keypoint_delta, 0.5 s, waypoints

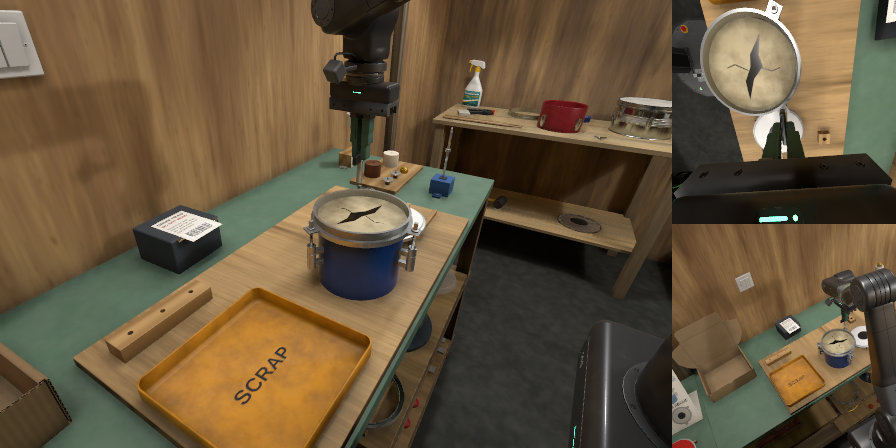R 50 206 634, 1 100 0, -86 0 51, 7. Base. Camera 1230, 1 49 87, 100 -2 0

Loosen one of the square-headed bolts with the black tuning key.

R501510501495500503507500496 B500500500
